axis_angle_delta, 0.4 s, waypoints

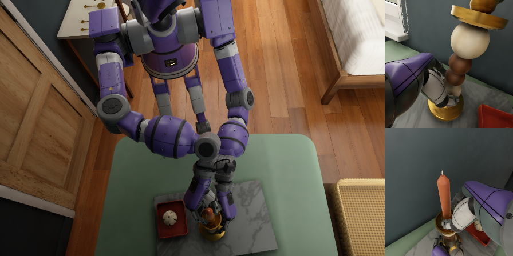R 690 19 1036, 51 26 -82, 45 -89 -1, 11, tips 14 28 124, 16 65 125, 6 43 65, -10 41 57. L 691 25 863, 34 -63 -70, -88 -47 -1, 29, tips 16 -17 124, 16 -76 126, 6 -45 63, -10 -43 55. Base. Camera 813 16 1828, -48 1 -88, 19 98 -9

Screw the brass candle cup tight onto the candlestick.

right position: 0.0 0.1 -0.1; rotation: -0.03 0.01 -1.00 16.9; gripper: 1.1; thumb: 0.1 -0.1 0.0; index: 0.0 0.0 0.0; middle: 0.0 0.1 0.0; ring: 0.0 0.0 0.0
left position: -0.1 0.0 -0.7; rotation: 0.47 0.88 0.10 0.7; gripper: 1.4; thumb: 0.0 -2.6 -0.6; index: 0.2 2.6 -0.7; middle: 0.0 0.0 0.0; ring: 0.0 0.1 0.1
base: 0.0 0.0 0.0
